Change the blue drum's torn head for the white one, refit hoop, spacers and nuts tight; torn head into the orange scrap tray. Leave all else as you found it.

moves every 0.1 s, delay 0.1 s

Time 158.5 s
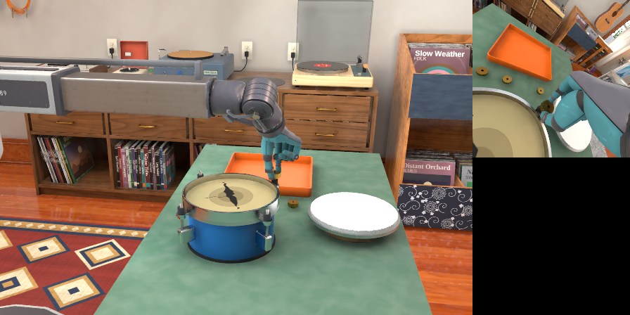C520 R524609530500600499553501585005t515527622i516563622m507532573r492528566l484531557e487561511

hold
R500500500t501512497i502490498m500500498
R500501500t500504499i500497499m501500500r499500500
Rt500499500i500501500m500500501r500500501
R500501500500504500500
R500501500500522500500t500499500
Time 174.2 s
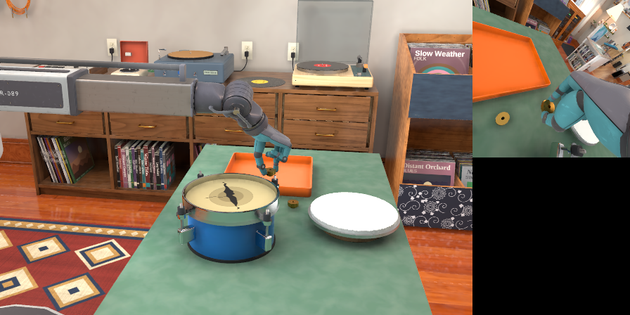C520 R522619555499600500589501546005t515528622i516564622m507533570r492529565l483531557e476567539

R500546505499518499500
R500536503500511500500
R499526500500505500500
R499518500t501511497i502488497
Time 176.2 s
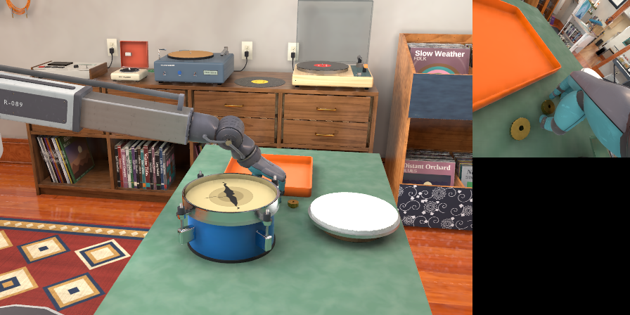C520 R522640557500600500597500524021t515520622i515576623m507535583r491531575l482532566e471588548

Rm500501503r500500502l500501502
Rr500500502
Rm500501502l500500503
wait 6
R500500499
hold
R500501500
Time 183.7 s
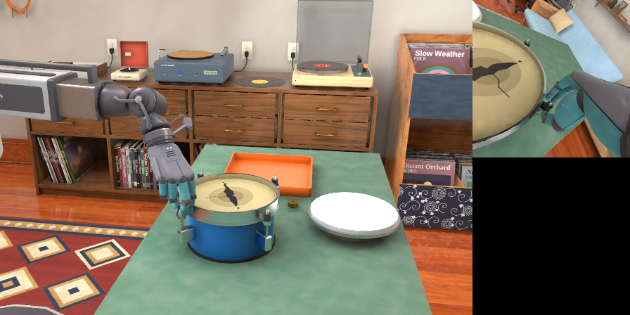C520 R470614492500600500554499416025t515528622i524568623m506568623r491532578l482532570e428565521

Ri500491499
Rt500504500i500496499
Rt500504500i500497499m500496500
Rt500504500i500499500m500501500
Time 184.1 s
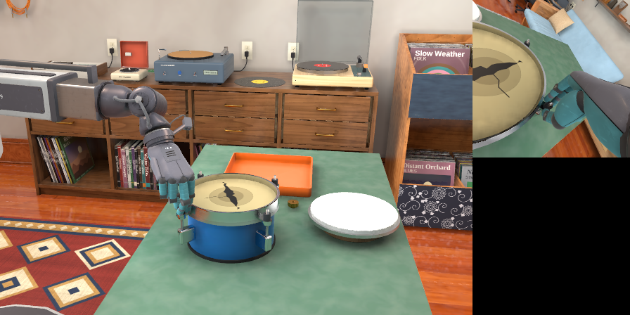C520 R470614492500600500554499416013t515533622i524561622m506561623r491532578l482532570e428565521

Rt500503500i500500501m500501500
Rt500499500
Rt500503499i499502500m500496499
Rt501508497i499499499m500494498r500499496l501500498
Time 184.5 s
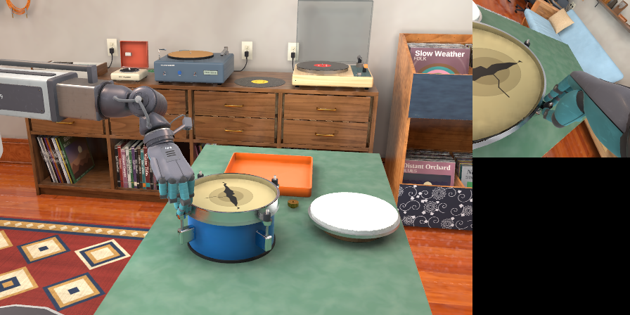C520 R470614492500600500554500416012t515535622i524561623m506562623r491532578l482532570e428565521

Rt501511496i499498499m500493498l502499496
Rt500508497m500495498r500499496
Rr500499496l502500496
Rr500499496l501499496
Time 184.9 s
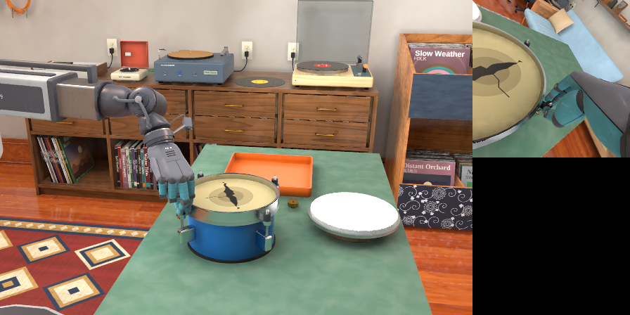C520 R470614492500600500554500416008t516537621i523562622m507559622r491531575l483531566e428565521

Rr500499496
Rr500499496l501499496
Rr500499496l501500496
R501498500
R501494500r500499496
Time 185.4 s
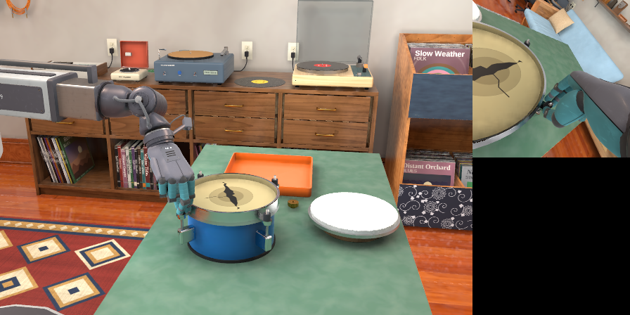C520 R470614492500600500554500416008t516537621i523562622m507559622r492529570l483530561e428565521

R501490500r500499496l500501498
R501489500
R501488500r500500496
R500487500i500497500
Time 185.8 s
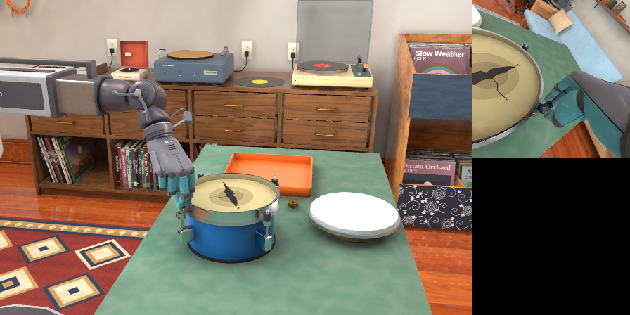C520 R471609492500600500554500416008t516537621i523561622m507559622r492528567l483531558e428562521

R500486500t499507498
R499483499m499495498r500500497
R493476496
R485472494
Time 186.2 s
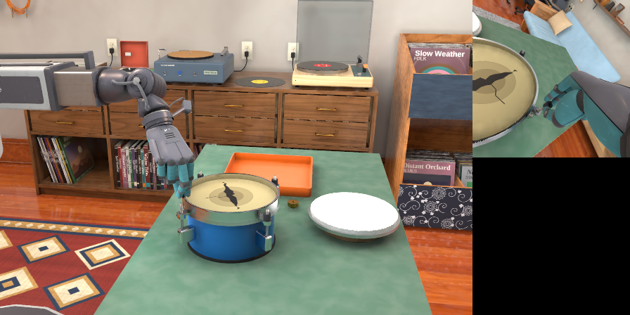C520 R470603492500600500554499416008t516537621i524561623m506559622r492528565l483531557e428556521

R478480491t499506498i499499500m500496499
R475495489t499507497m500495498
R479518491t499506498m500496499
R484538493
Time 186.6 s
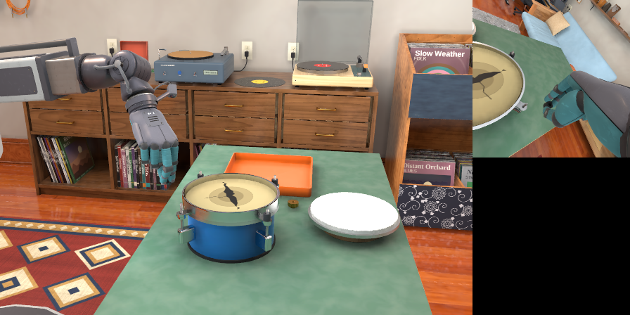C520 R462594488500600500554499416008t515537621i523561623m506559623r492528564l483531557e420549518

R489551496501500501500t499505498r500501499
R492556498t499506498i500498500m500495498
R496556499500500500500t500508497i500497499m500494497
R498553499t500509497m500493497
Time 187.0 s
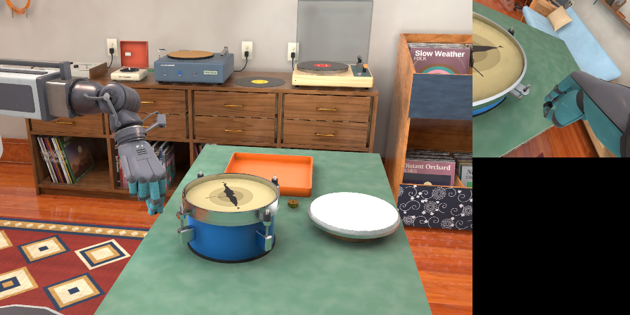C520 R456614486500600501554501416008t515537621i523561623m506559623r492529564l483531557e415565516

R499544499
R499535500i499496499
R500526501
R500520501
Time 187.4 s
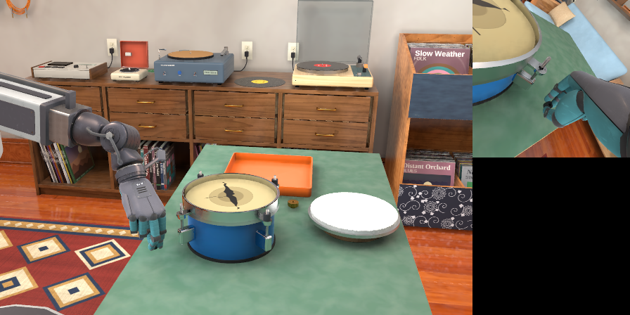C520 R456633486500600500554500416007t515538621i524561622m506559623r492529564l483531557e414580516

R500514500t499508498i500497500m500494498
R500510500t499506498i500498500m500495498
R501506500
R501505500
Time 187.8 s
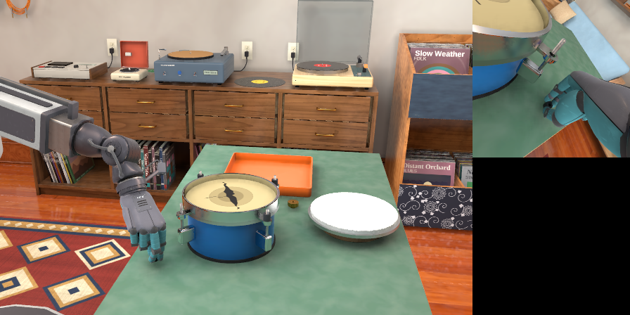C520 R456639486500600500554500416008t515537622i524561622m506559623r492529564l483531557e414585516

R500504500
R500503500t499505498i500499499m500496498
Rt500502500i500499500m500499500r500500499
Rt500499500i500501500m500501500r500501500l501500500
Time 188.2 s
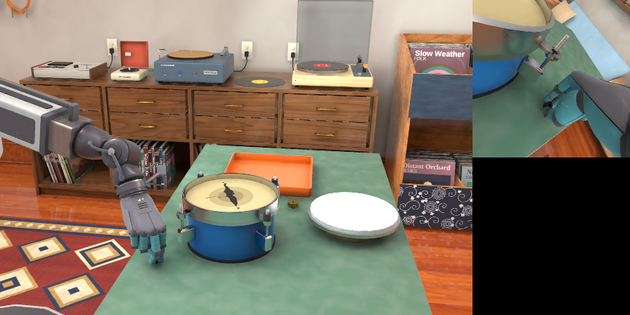C520 R456640486500600500554500416008t515537622i524560622m506559623r492529564l483531557e414586516

R500501501r499500500l499500500
Ri500502501m500501500r499500500l499500500
Rt500499500m500501500r500500499l500500501
Rt500497500i500504501m500503500l501500500
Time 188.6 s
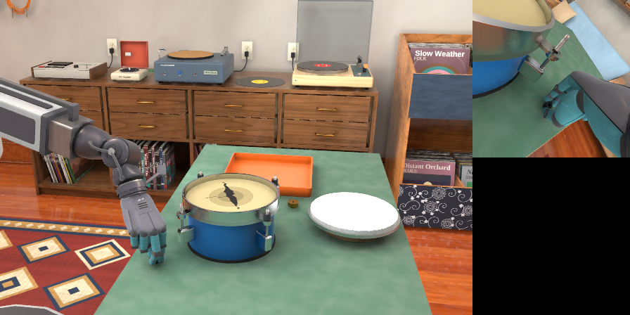C520 R456640486500600500554500416011t515535622i524562623m506560623r492529565l482531557e414586516

Rt500493500i500506500m500507500r500500503l501500504
Rt500491500i500508500m500509500r500499506l500501505
Rt500492500i500505500r499499507l500500507
Rr499502508l500501509
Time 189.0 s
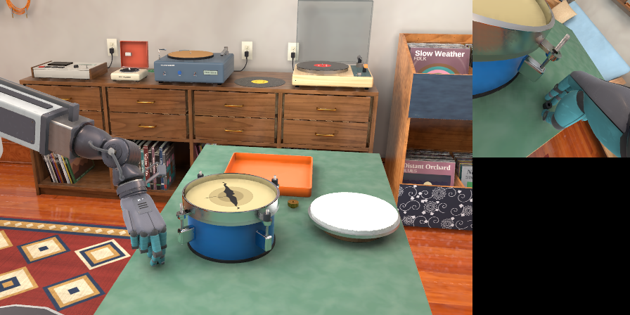C520 R456640486500600500554500416022t515530622i524567624m506566623r492529567l483531559e414586516

Rr499502506
Rr500502505l500501504
Rr500501503l500501502
Rl500501502
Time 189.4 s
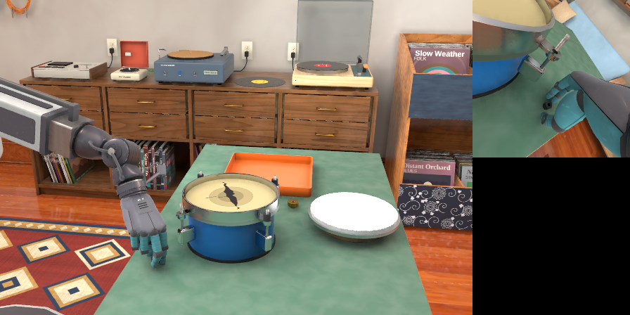C520 R456640486500600500554500416030t515525622i524570623m506570623r492531576l482532567e414586516

Rl500500503
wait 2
R500491500t500501500i500499500m500499500
R501480500t500502500i500498500m500498500
R501467500t500505499i500496499m500497499r500500499
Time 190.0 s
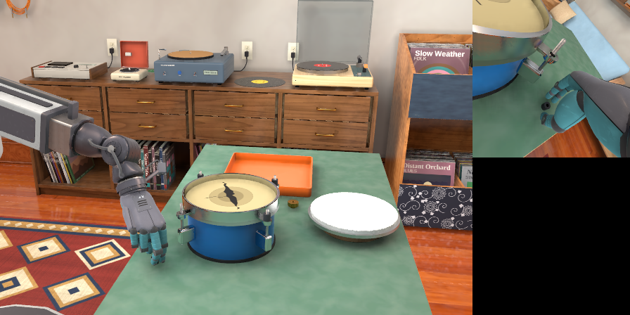C520 R456637486500600500554500416029t515525622i524569623m506570623r491531578l482532570e414585516

R501458500500499500500t500501500i500499500m500499500
R502448499500494500500
R506442499500487500500
R517443499500479500500
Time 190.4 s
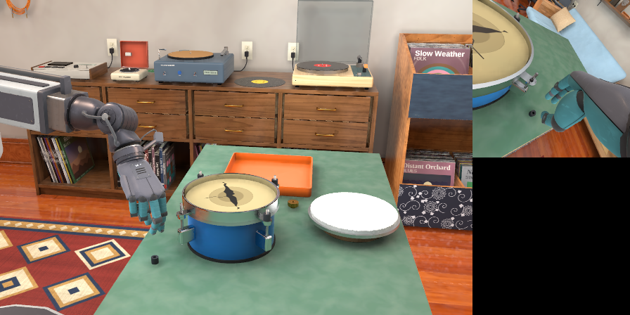C520 R456617486500600500559500419026t515527622i524568623m506568623r492531578l482532570e414570516

R530449499500472500500
R544461499501468500500
R554474499501466499500
R561486498501465499500
